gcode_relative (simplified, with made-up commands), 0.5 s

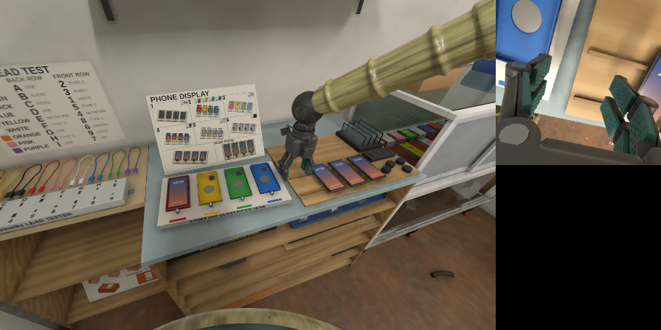R 645 -159 930, 1 0 -100, 30 -95 0, 73. Base. Camera 135 0 1390, 76 0 -65, 1 -100 0

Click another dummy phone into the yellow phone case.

G91 G1 X12.9 Y-115.9 Z-14.6 A0.0 B0.1 C1.1 S72.8
